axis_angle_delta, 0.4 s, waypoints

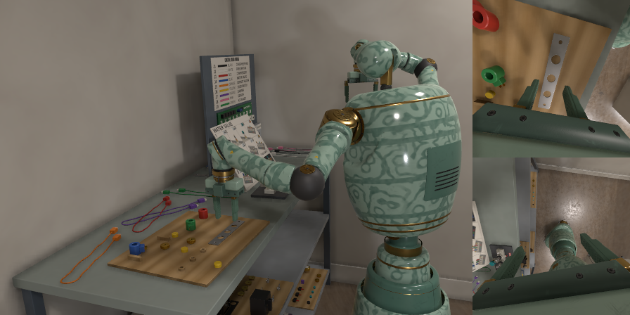R 408 -236 332, 0 0 -100, -57 -82 0, 110. L 198 597 66, 1 -1 -100, -85 -53 -1, 48. Base. Camera -852 1180 537, 83 -50 -23, -53 -85 -6

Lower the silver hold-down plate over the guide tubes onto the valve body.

right position: 0.0 0.0 0.0
left position: 0.2 0.1 -4.5; rotation: 0.94 0.30 -0.13 0.4
base: 0.0 0.0 0.0
